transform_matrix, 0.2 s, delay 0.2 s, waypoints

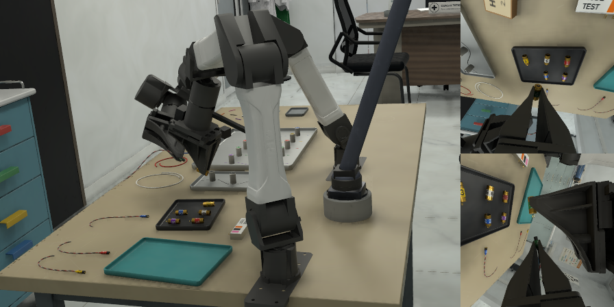R 358 39 932, -20 92 -34, -47 21 85, 5. L 294 52 909, 39 -11 -92, 11 99 -7, 11. Camera -271 1294 1333, 36 -89 -28, -93 -35 -9
right matrix: -0.857 -0.475 -0.199 0.358 -0.330 0.210 0.920 0.039 -0.395 0.855 -0.337 0.932; gripper: 0.005
left matrix: -0.916 0.108 0.385 0.294 0.073 0.992 -0.106 0.052 -0.393 -0.070 -0.917 0.909; gripper: 0.011

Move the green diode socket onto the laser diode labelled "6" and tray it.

right matrix: -0.851 -0.492 -0.184 0.364 -0.319 0.208 0.925 0.040 -0.416 0.846 -0.334 0.933; gripper: 0.000
left matrix: -0.922 0.111 0.371 0.291 0.077 0.991 -0.105 0.052 -0.379 -0.068 -0.923 0.909; gripper: 0.001
